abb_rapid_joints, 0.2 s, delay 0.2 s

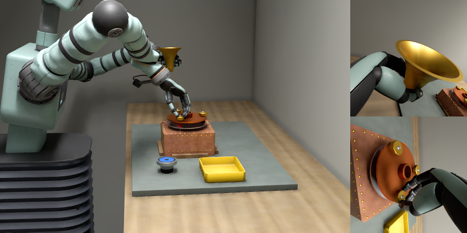R joints 136 63 -117 128 -134 76 -140, 492 -167 987, 13 -47 -88, 89 44 -10, 12, tips 12 30 103, 21 60 107, 4 49 106. L joints 17 74 14 106 140 -58 51, 498 303 1079, 0 -95 -31, -100 0 0, 29, tips 13 -18 104, 20 -59 105, 5 -59 105. Torso joints 186. Base. Camera 349 -1661 1363, 8 97 -25, 100 -9 -1
T_ROB_R: MoveAbsJ [136.1,63.1,-116.8,127.5,-133.7,75.6,-140.3], vmax, fine, tool0;
T_ROB_R: g_MoveTo 11.6;
T_ROB_R: Set_thumb [11.9,30.1,102.9];
T_ROB_R: Set_index [20.6,60.1,107.0];
T_ROB_R: Set_middle [4.3,48.6,105.8];
T_ROB_L: MoveAbsJ [17.0,74.0,14.0,106.1,139.6,-57.6,51.1], vmax, fine, tool0;
T_ROB_L: g_MoveTo 28.6;
T_ROB_L: Set_thumb [13.4,-18.0,104.2];
T_ROB_L: Set_index [19.9,-59.0,105.1];
T_ROB_L: Set_middle [4.9,-59.4,104.6];
Set_torso [186.5];
Set_base [0.0,0.0,0.0];

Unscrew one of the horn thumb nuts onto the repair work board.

T_ROB_R: MoveAbsJ [136.1,63.0,-116.7,127.5,-133.6,75.4,-140.4], vmax, fine, tool0;
T_ROB_R: g_MoveTo 38.0;
T_ROB_R: Set_thumb [12.5,15.6,104.2];
T_ROB_R: Set_index [19.9,63.5,105.0];
T_ROB_R: Set_middle [5.2,66.8,103.6];
T_ROB_L: MoveAbsJ [17.2,74.0,13.7,106.0,139.5,-57.5,51.1], vmax, fine, tool0;
T_ROB_L: g_MoveTo 13.6;
T_ROB_L: Set_thumb [14.3,-32.0,101.2];
T_ROB_L: Set_index [19.1,-52.6,103.8];
T_ROB_L: Set_middle [4.9,-53.4,103.6];
Set_base [0.0,-0.1,0.0];
